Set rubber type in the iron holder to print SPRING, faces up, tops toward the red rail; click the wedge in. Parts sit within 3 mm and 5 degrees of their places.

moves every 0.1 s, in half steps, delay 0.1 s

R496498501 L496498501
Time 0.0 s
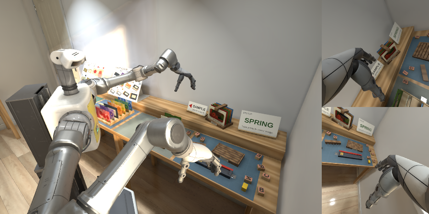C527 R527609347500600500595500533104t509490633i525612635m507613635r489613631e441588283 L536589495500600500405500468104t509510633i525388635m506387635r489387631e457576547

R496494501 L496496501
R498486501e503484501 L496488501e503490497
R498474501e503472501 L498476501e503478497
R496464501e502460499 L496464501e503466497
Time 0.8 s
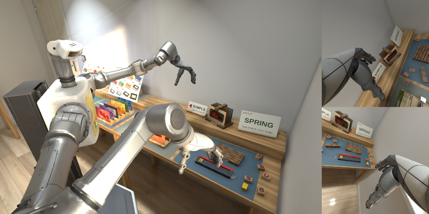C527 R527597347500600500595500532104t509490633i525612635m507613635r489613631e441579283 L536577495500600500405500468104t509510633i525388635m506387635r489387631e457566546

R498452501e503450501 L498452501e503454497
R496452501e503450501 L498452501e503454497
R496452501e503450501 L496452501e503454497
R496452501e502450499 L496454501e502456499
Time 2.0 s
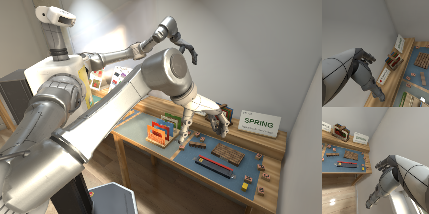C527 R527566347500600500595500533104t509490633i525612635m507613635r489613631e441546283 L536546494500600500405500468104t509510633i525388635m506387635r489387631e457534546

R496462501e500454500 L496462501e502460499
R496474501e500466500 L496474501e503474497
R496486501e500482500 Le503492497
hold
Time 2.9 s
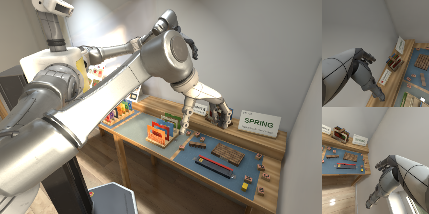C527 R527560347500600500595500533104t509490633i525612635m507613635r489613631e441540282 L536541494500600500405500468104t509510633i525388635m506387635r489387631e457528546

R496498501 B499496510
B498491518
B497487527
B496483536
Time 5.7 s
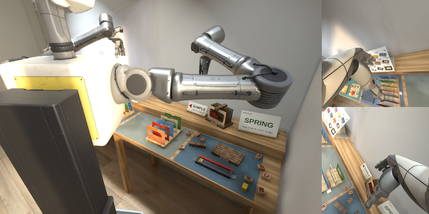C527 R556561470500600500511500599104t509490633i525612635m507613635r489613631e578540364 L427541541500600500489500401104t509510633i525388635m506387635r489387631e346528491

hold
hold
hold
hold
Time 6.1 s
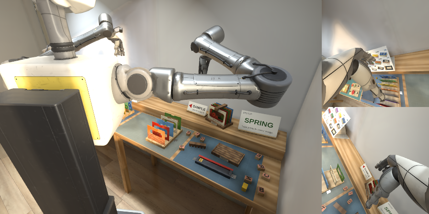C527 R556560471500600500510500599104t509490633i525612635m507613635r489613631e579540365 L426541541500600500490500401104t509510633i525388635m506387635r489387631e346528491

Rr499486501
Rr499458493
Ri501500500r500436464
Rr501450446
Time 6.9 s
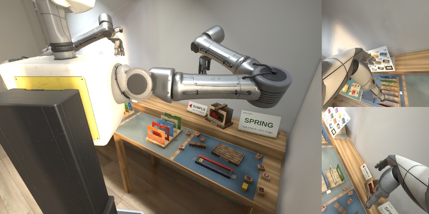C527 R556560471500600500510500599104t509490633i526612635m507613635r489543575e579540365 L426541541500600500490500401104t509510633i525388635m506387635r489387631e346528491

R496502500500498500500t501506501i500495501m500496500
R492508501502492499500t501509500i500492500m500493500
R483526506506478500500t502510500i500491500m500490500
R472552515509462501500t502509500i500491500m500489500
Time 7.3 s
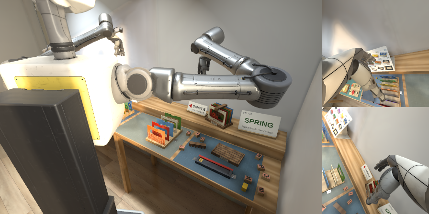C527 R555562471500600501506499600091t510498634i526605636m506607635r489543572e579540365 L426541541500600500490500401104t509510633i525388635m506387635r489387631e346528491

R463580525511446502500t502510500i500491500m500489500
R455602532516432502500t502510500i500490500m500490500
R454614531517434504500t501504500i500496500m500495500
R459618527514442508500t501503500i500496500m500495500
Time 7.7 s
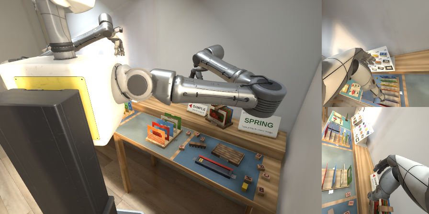C527 R546584479496599509460490591066t512511634i526592636m506593635r489543572e578552367 L426541541500600500490500401104t509510633i525388635m506387635r489387631e346528491

R470618518508460505500t500504500m500498500r500500499
R482618509508478503500t500499500i500501500m501500500
R490618502505490502500t500501500i500498500m500499500
R495618498t500509499i500495499m500494499r500500499
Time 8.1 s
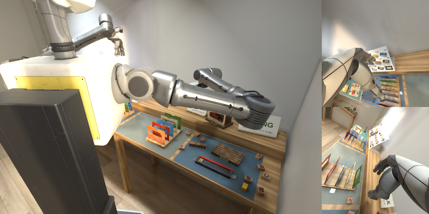C527 R543606482491599513443485581063t512512634i526592636m507591635r489543571e576563370 L426541541500600500490500401104t509510633i525388635m506387635r489387631e346528491

R497618497t500499500i500500499m500499500
R497618497t500498500i500500501m500500501r500500501
R497618497i500501500m500502500
R497616497i500499500
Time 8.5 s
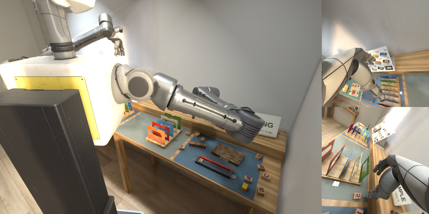C527 R542632482490599513442484580060t512513634i526590636m507589636r489543571e571577369 L426541541500600500490500401104t509510633i525388635m506387635r489387631e346528491

R499600498
R499582498
R499554496
R497528497
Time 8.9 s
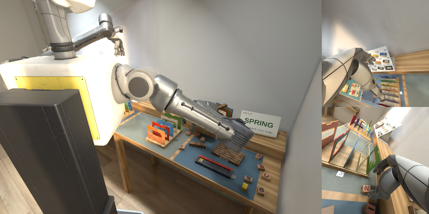C527 R542654482490599513442484580060t512512634i526589635m507589635r489543571e565590371 L426541541500600500490500401104t509510633i525388635m506387635r489387631e346528491

R497508499
R497500499
hold
hold
hold
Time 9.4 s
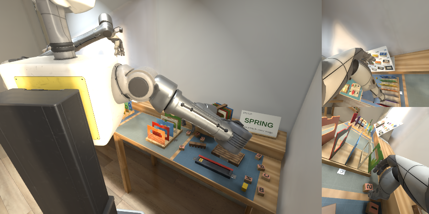C527 R542655482491599513443484580060t512512634i526589635m507589635r489543571e564591371 L426541541500600500490500401104t509510633i525388635m506387635r489387631e346528491

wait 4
R497496497
R497494497
hold
hold
R499510498t500501500i500499500
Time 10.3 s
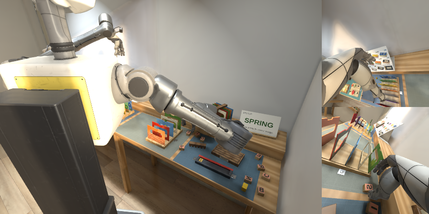C527 R542655481491599513443484580060t512512634i526589635m507589635r489543571e564590370 L426541541500600500490500401104t509510633i525388635m506387635r489387631e346528491

R500524500t501505500i500496500m500496500
R500534500i500495500
R500536500t501505500i500495500m500495500
R497534499499500498500t501504500i500495500m500495500
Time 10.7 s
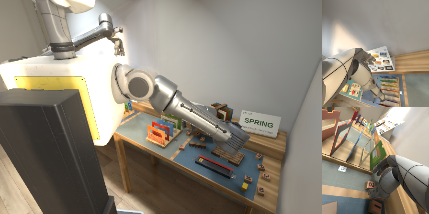C527 R543660482491599513443484580052t513517634i526585635m507586635r489543571e563593371 L426541541500600500490500401104t509510633i525388635m506387635r489387631e346528491

R499528498t501504500i500495500
R499518498i500495500m500496500
R497510499t501503500i500496500m500496500
R497502499500500500500t500503500i500496500m500496500
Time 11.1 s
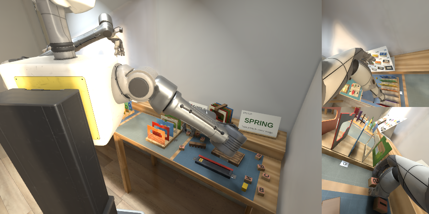C527 R543666482491599513442485580042t514521634i526578635m507580635r489543571e561595373 L426541541500600500490500401104t509510633i525388635m506387635r489387631e346528491

Rt501503500i500496500m500496500
Rt501504500i500496500m500496500
Ri500496500m500496500
Rt501504500i500496500m500496500
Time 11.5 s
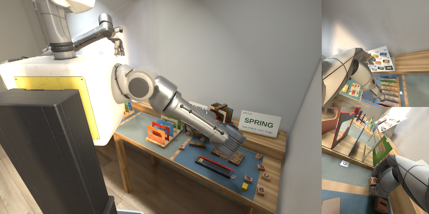C527 R543666482491599512442485580034t514524634i526573635m507575635r489543571e561596373 L426541541500600500490500401104t509510633i525388635m506387635r489387631e346528491

Rt501504500i500496500m500496500
Rt500499500i500506500m500504500
Rt499494500i500510500m500509500
R497496499t498489500i500513500m500512500
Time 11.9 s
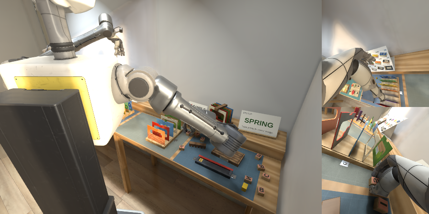C527 R543666482491599512442485580032t515526634i526574635m507575635r489543571e561596373 L426541541500600500490500401104t509510633i525388635m506387635r489387631e346528491

Rt497485500i500511500m500511500
R499496498t498486500
Rt498489500
hold
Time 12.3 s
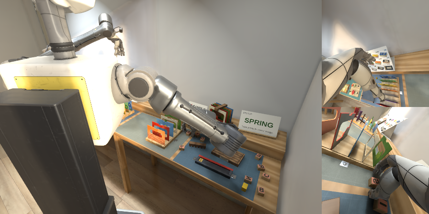C527 R543666482491599512442485580059t512512634i526587635m507587635r489543571e561595373 L426541541500600500490500401104t509510633i525388635m506387635r489387631e346528491

R497496499t499497500
R497494499t500499500
R497488499t500502500
R497478499t501505500
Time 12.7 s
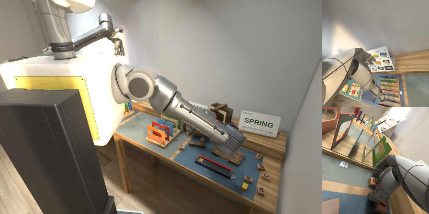C527 R543665482491599512442485580062t512509634i526587635m507588635r489543571e561595373 L427541541500600500490500401104t509510633i525388635m506387635r489387631e346528491

R497466499t501505500
R499458498t501504500
R499460496
R497470497
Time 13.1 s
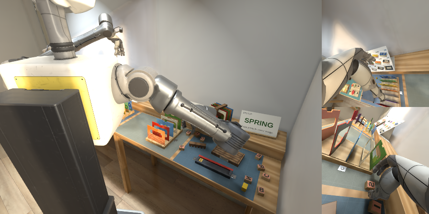C527 R543658482491599513443485580058t513513634i526587635m507588635r489543571e563592372 L426541541500600500490500401104t509510633i525388635m506387635r489387631e346528491

R497484499
hold
hold
hold
hold
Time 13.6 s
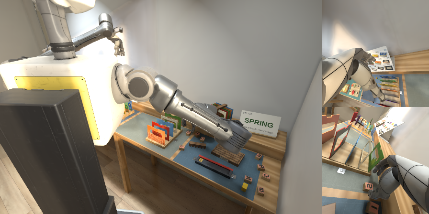C527 R543656482491599512442485580057t513514634i526587635m507588635r489543571e564591371 L426541541500600500490500401104t509510633i525388635m506387635r489387631e346528491

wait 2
R500506500489506504500t500503500i500497500m500497500
R501518502478512509500t501505500i500495500m500495500
R500526504476512511500i500495500
R500530504478510510500t501504500i500495500m500495500
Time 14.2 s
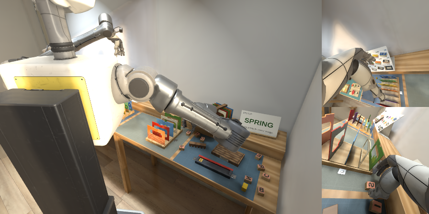C527 R543659482487599503447491585050t513517634i526583635m507584635r489543571e564591374 L426540541500600500490500401104t509510633i525388635m506387635r489387631e346528491

R501528502485508506500t501504500i500495500m500496500
R499522498i500495500m500496500
R497514497t501504500i500495500m500496500
R497508497500500500500i500495500m500496500
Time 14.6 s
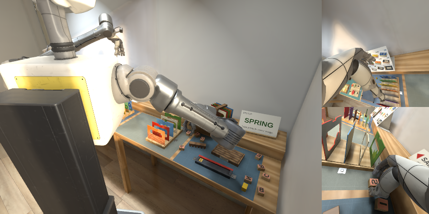C527 R543665482483598495452496587040t514522634i526577635m507579635r489543571e563593379 L427541541500600500490500401104t509510633i525388635m506387635r489387631e346528491

Rt501504500i500495500m500496500
Rt501503500i500495500m500496500
Rt501503500i500495500m500496500
Rt501503500i500495500m500496500
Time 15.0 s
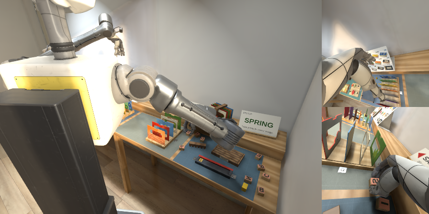C527 R543666482483598495452496587029t515526634i526570635m507573635r489543571e563594380 L426541541500600500490500401104t509510633i525388635m506387635r489387631e346528491

Rt501504500i500495500m500496500
R499498498i500495500m500496500
R499496498t501504500i500495500m500496500
R497492499t500501500i500499500m501500500
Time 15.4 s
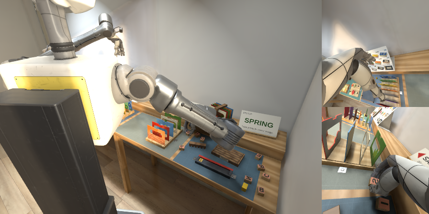C527 R543666482483598495452496587022t515529634i526565636m507569635r489543571e563594380 L426541541500600500490500401104t509510633i525388635m506387635r489387631e346528491

R497482499t501510497i499496498m500497498r500500498
R499454498t502520494i498492496m499492496r500500497
R499426496500498500500t502525492i498488495m499489495r500500497
R496398489500492500500t502523493r500500497e528456494
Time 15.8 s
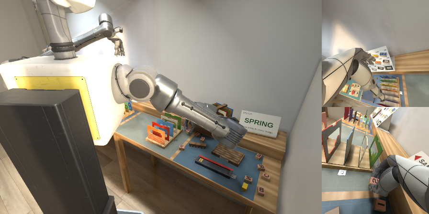C527 R543657482483598495451496587019t515531633i526565635m506568634r489543569e565590378 L427541541500600500490500401104t509510633i525388635m506387635r489387631e346528491

R494384479500482500500t502523493i498487496m500489496r500500497
R489388459500460500500t502523492r500500497
R483408438498440501500t502524492r500500497
R478440421498422501500t502524492m499490496r500501497
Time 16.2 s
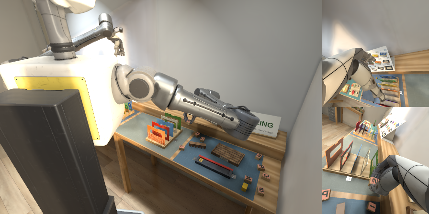C527 R541637476486599492435497576019t515531634i526564635m507568634r489543565e571579376 L426540541500600500490500401104t509510633i525388635m506387635r489387631e346528491

R476468411498412501500t502523492r500501497
R474490405497406503500t502524492
R473506403496406501500t502523492r500501498
R473534403496406501500t502523492
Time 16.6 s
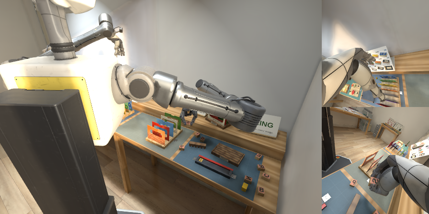C527 R536632454495599485401497513019t515531634i526564635m507568635r489545562e575570377 L426541541500600500490500401104t509510633i525388635m506387635r489387631e346528491

R473562403496406501500t502523492r500501499
R472590404498406501500t502523492r500502499
R472606406498410501500t502523492
R475602418497422499500t502523492
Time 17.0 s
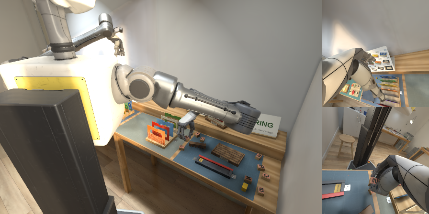C527 R532650434506599484414497449019t515531634i526564635m507568635r489547560e572578379 L426541541500600500490500401104t509510633i525388635m506387635r489387631e346528491

R480586433497436499500t502523492
R485556456500458500500t502523492
R491528478500478500500t502523492
R495516491t501523492
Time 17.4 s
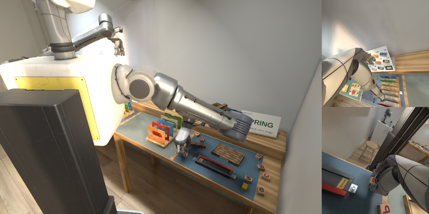C527 R529663425510598486435496424005t517540631i525558633m506564633r489547560e568585379 L426541541500600500490500401104t509510633i525388635m506387635r489387631e346528491

R497514497t501516494i499493497m500492497
R499516496t501517495i500498500
R500518496t501516494
R500518496t501516494
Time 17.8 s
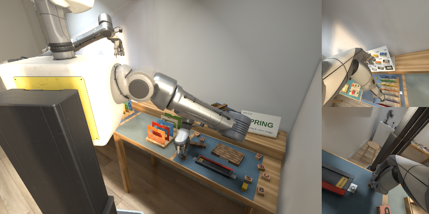C527 R529663425511599487436497423002t517540632i524553632m507564632r489547560e568585379 L426541541500600500490500401104t509510633i525388635m506387635r489387631e346528491

Rt501516494i499498499
Rt501515494
Rt501515494
Rt500514495i500499499
Rt499505499i501507502m500499501r500499502
R500516496t497487502i502517503m500513503r500497507
Rt495474503i503527504m500520503r500498506
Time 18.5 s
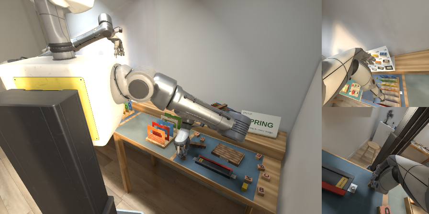C527 R529663425511599487436497423002t517541631i524554632m507565632r489546561e568585379 L426541541500600500490500401104t509510633i525388635m506387635r489387631e346528491

R498514494t495470503i503533504m500521502r500498508
Rt494467503i502533504
Rt495471501i499512500
R500498500t499495500i499501500
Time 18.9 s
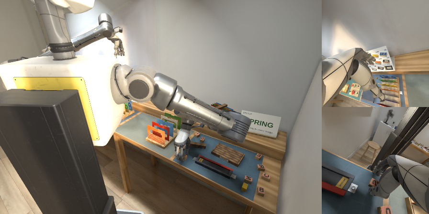C527 R529665424511598486436497424055t513516634i527587636m507586635r489543570e568586379 L426541541500600500490500401104t509510633i525388635m506387635r489387631e346528491

R497492499t501505500
R497488497500504500500t501508500i500498500
R497484497502510499500t501505500
R499472498503524501500
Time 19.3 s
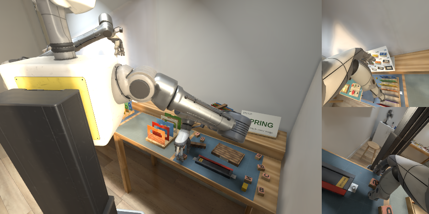C527 R529664425511598486435496424059t512512634i526588636m507588635r489543571e568586379 L426540541500600500490500401104t509510633i525388635m506387635r489387631e346528491

R500464500504540505500
R500466500507560506500e511468444
R499476498508574505500e504472426
R499486498510582505500e497476413
